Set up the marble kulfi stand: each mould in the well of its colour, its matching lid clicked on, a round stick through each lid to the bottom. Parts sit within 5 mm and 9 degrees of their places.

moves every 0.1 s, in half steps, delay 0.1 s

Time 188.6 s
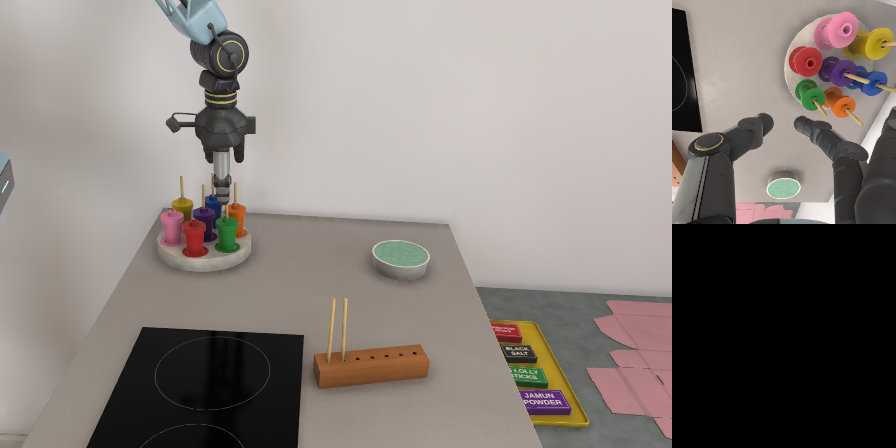C525 R453621537501600508486492599025t500475676i530623658m500523678r470624657e392468480

R568502417498500501500
R568502417
R568502417e524512471
R567502415500500500500e526514470
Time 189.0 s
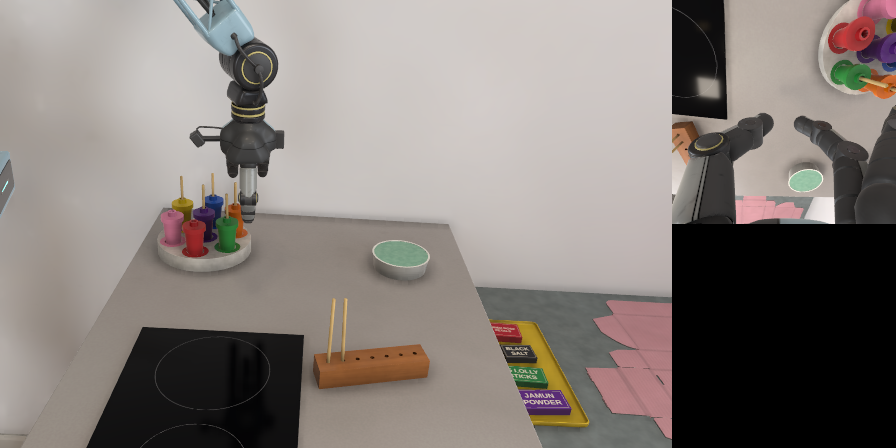C525 R468621519500600508486492599025t500475676i530623658m500523678r470624657e398471472

R567502415e529518465
R567502415
R567502415498500501500
R568500417
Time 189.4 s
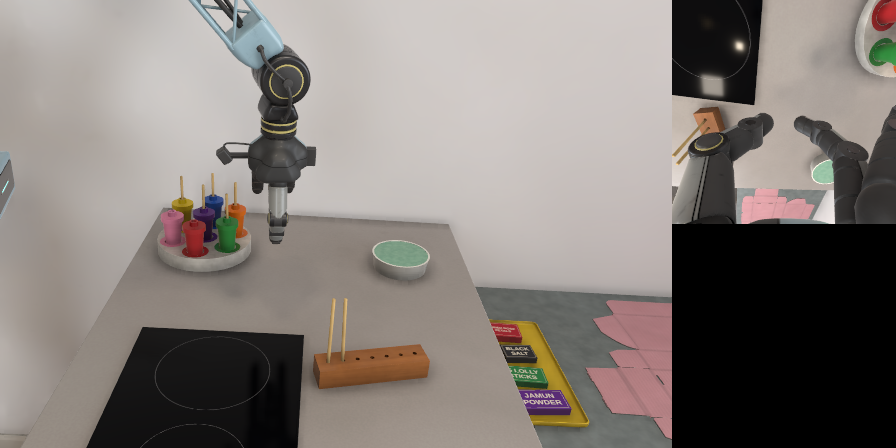C525 R483622500499600509486491599025t500475676i530623658m500523678r470624657e404476464

R566502418
R566502418
R568502417
R566504418
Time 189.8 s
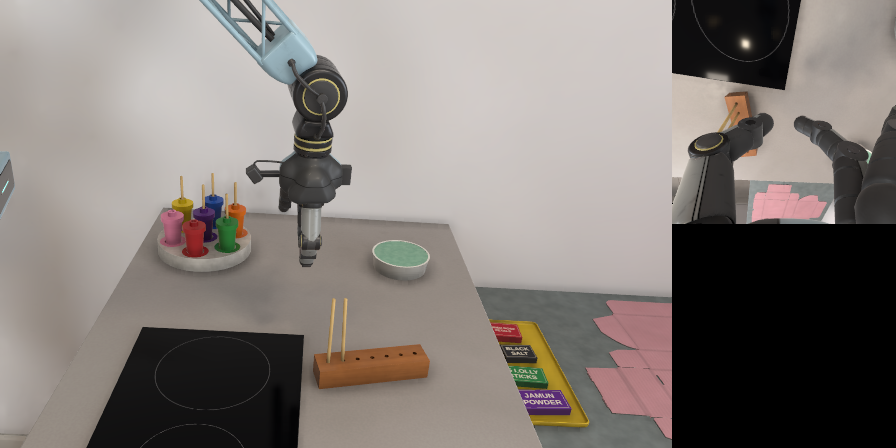C525 R498622482499600508486492599025t500475676i530623658m500523678r470624657e412482456

R560506426
R550506435500502500500
R536508455
R523510474
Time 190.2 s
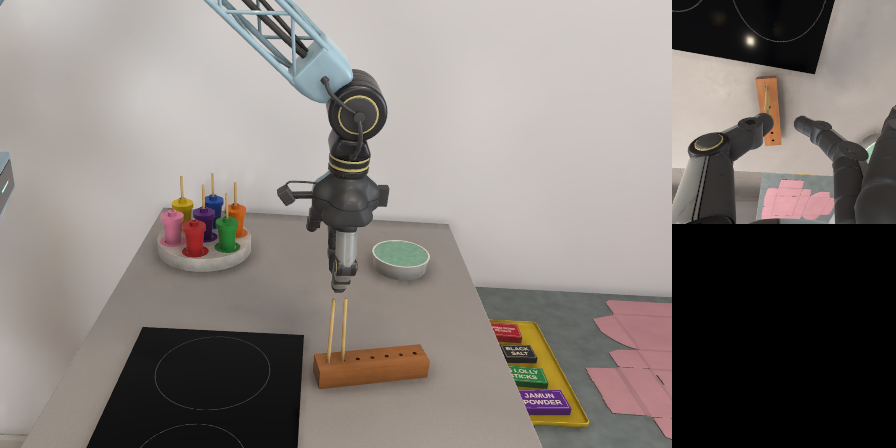C525 R510623466498600508486491599025t500475676i530623658m500523678r470624657e418488449

R510506491
hold
hold
hold
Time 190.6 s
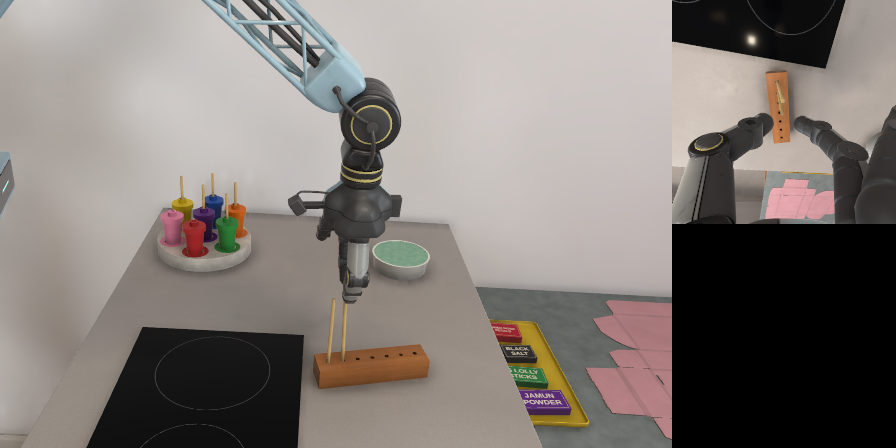C525 R512624464499600508486492599025t500475676i530623658m500523678r470624657e419489448

R500500500
R500510500t500503500m500497500
R499528498t500505500m500496500
R499538498m500496500
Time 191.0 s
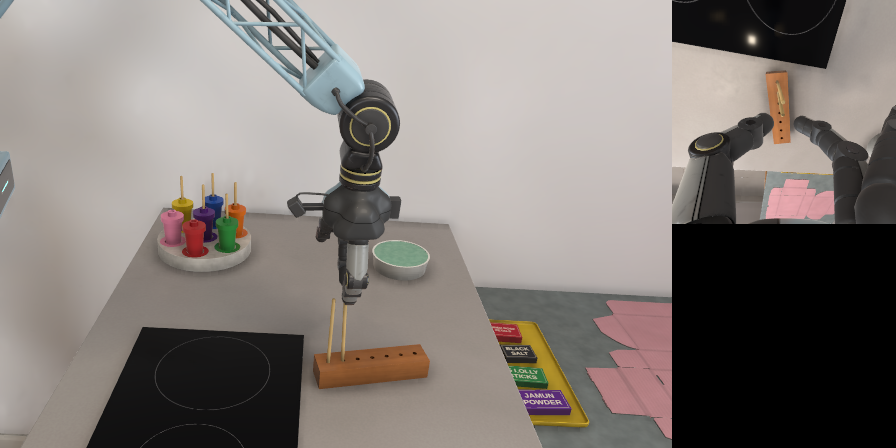C525 R512627464499600508486492599021t500477676i530623658m500521678r470624657e420490448

R500534500t500505500m500496500
R498524501500498500500t500505500m500496500
R498520501t500505500m500496500
R500514500t500505500m500496500
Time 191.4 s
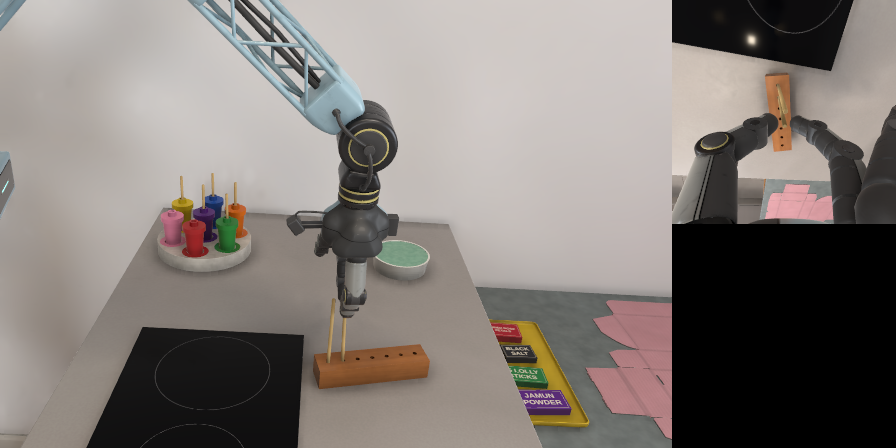C525 R512633464499600508486492599011t500482676i530623658m500516678r470624657e423493447

Rt500505500m500496500
Rt500505500m500496500
Rt500505500m500496500
Rt500501500m500499500
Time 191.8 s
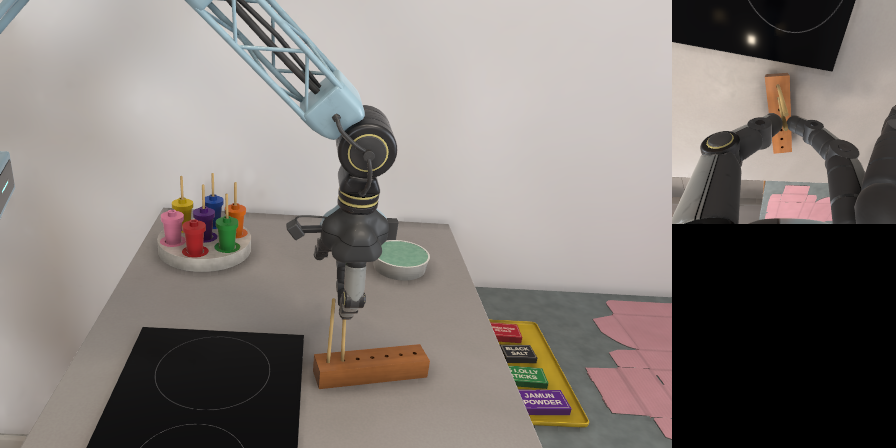C525 R512634464499600508486492599003t500487676i530623658m500513678r470624657e423493447

R500496500t500502499i500500499m500495498r500498502
R500486500t500505497i500497503m500490495r500495504
R500472500t500507497i500493506m500488495r500493506
R498458501i500492506r500492506
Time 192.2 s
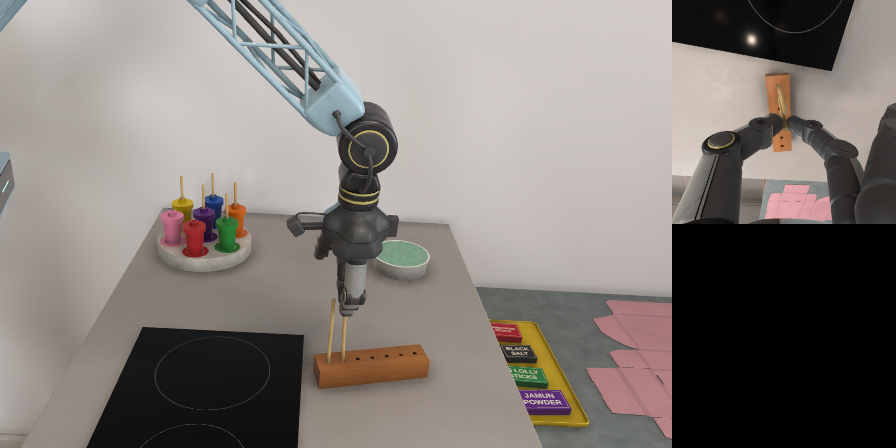C525 R512631464499600508486492599001t500487675i530619662m500512677r470620660e422492448

R487454513500502500500t500507497i500491507r500492506
R467458536i500493505r500492506
R449466557501502502500i500493505r500492505
R438474568501502502500i500496503r500492505
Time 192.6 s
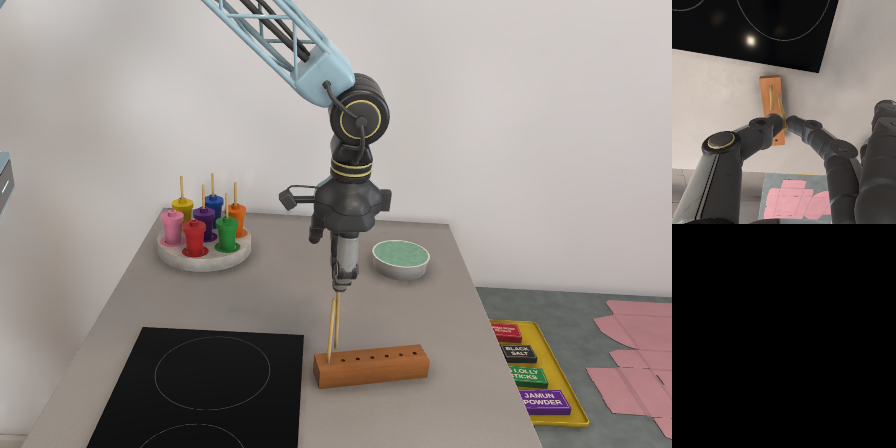C525 R505622471499600508487491599001t500487675i530610669m500512677r470611667e415485451

R435480572501504502500i500497502r500492505
R433482572i500499500r500492505
R432484575501502502500r500492504
R432484575501504502500r500491504
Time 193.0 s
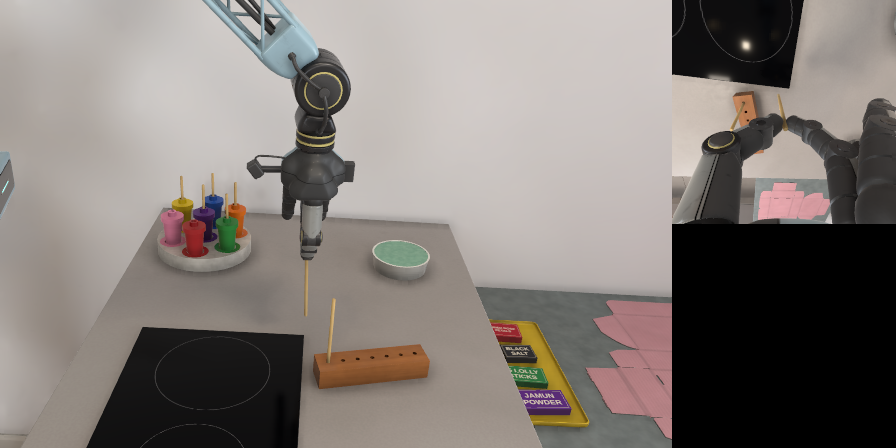C525 R491618487498600508489491599001t500487675i530603673m500512677r470601673e405476459

R434484574
R433484572501502502500
R433484572501504502500
R433484572
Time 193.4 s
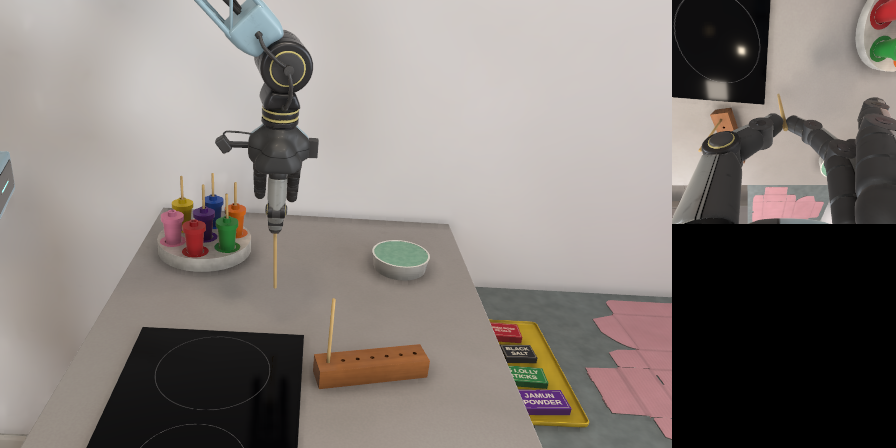C525 R476615503498600508492491599001t500487675i530602674m500512677r470595675e396470467

R434484574503502501500
R434484574503504501500
R433486572
R433486572501502504500
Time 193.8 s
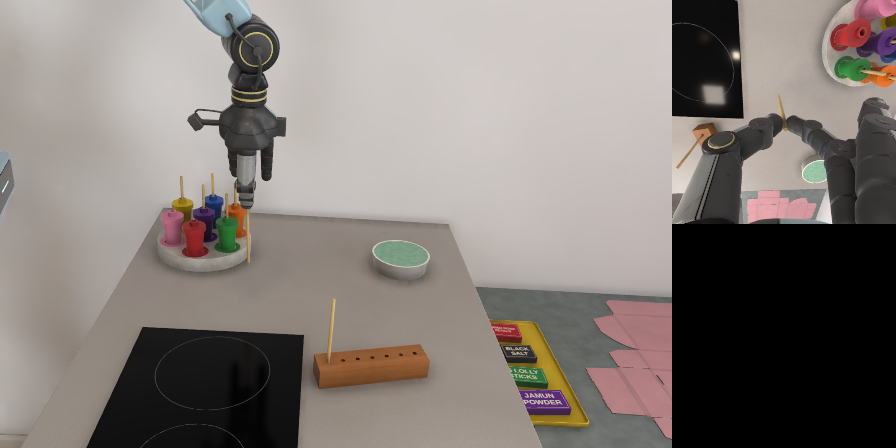C525 R461612519498600509494491599001t500487675i530602674m500512677r470595675e386466473

R434484574501502504500
R433484572501504502500
R433484572
R432486575501502502500
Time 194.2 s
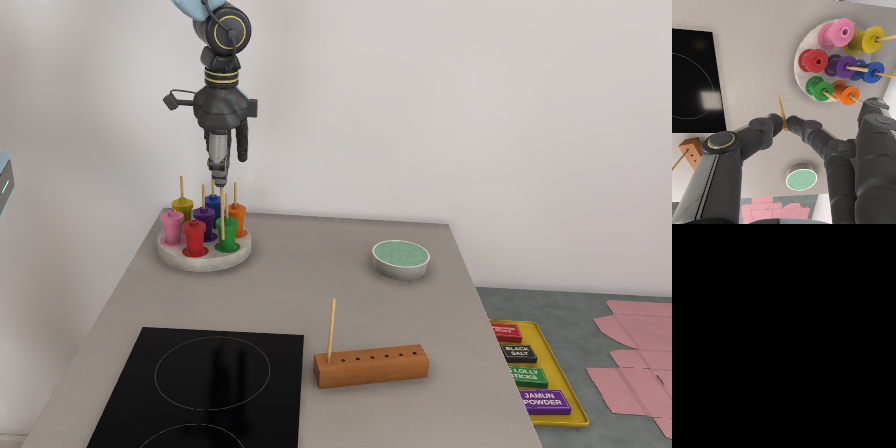C525 R446608536498600509497491600001t500487675i530602674m500512677r470595675e378463478

R438488568503502501500
R444492560503502501500
R455496548501502502500
R471502533501502502500
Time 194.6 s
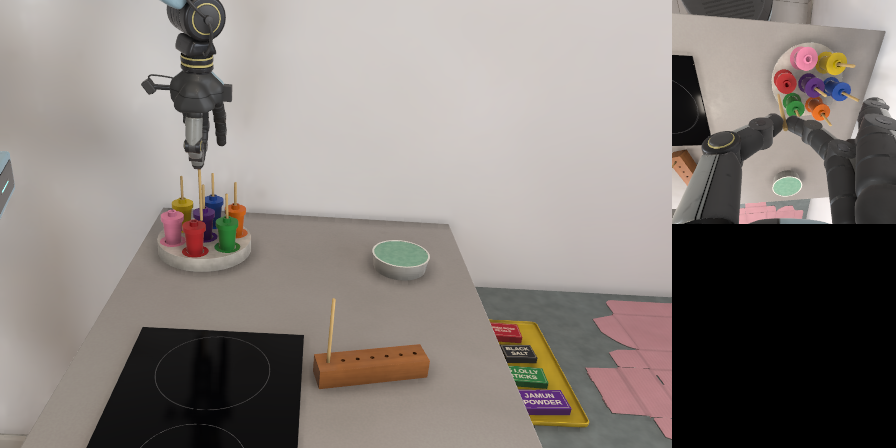C525 R434606549497599510498490600001t500487675i530602674m500512677r470595675e373461482

R485504518
hold
R500500500
hold
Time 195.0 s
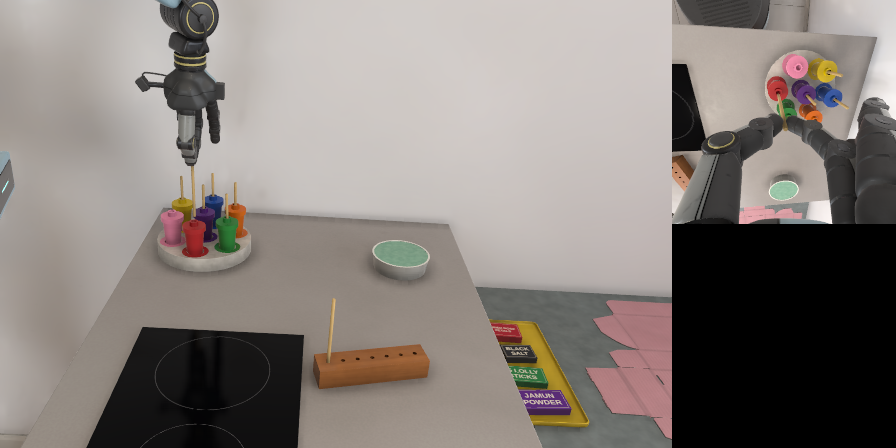C525 R432607551497599510499490599001t500487675i530602674m500512677r470595675e373461483

hold
hold
R498506501
R498514501499500503500
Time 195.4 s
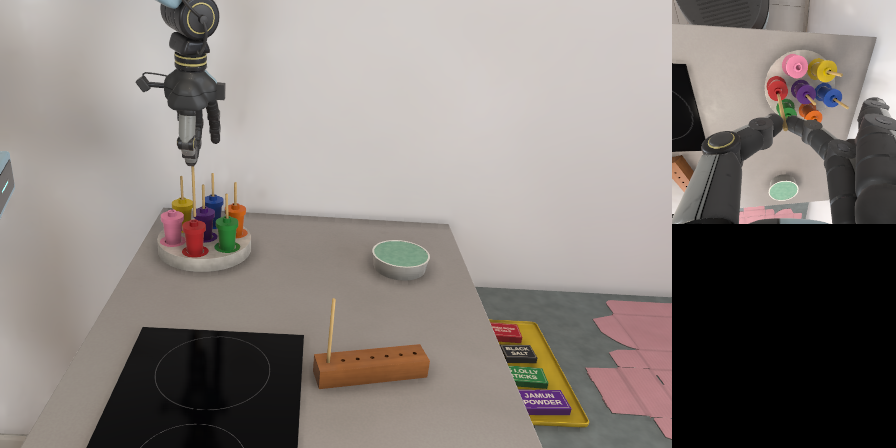C525 R432607551497599510499490599001t500487675i530602674m500512677r470595675e374462483

R500518500
R502520499
R499532498
R498546501
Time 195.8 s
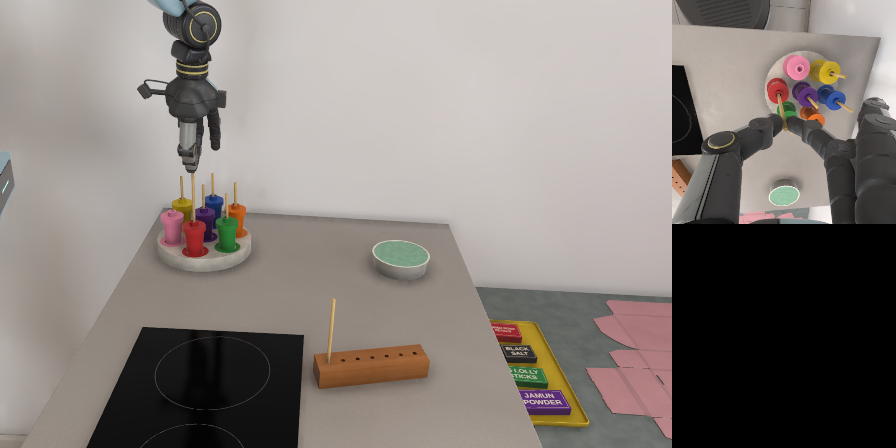C525 R432613551495599510499490600001t500487675i530602674m500512677r470595675e378463485

R500562500
R498572501
R499566498
R500554500
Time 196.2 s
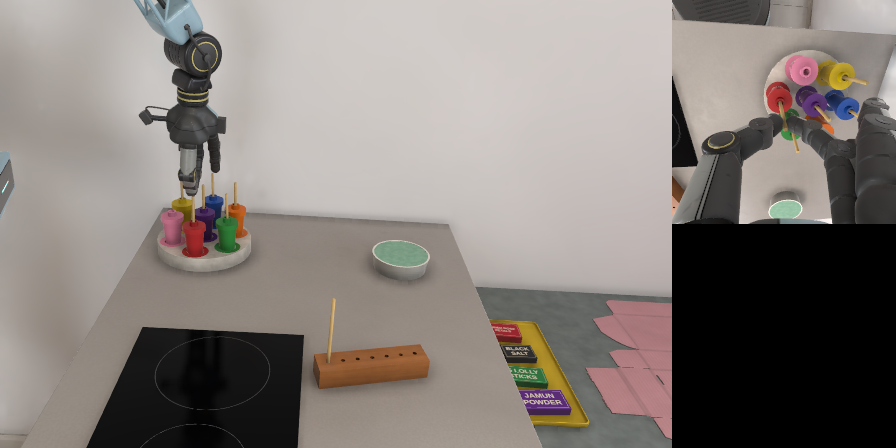C525 R432627551495599510499490600001t500487675i530602674m500512677r470595675e389468489

R499538498
R497524499
R500510500
hold
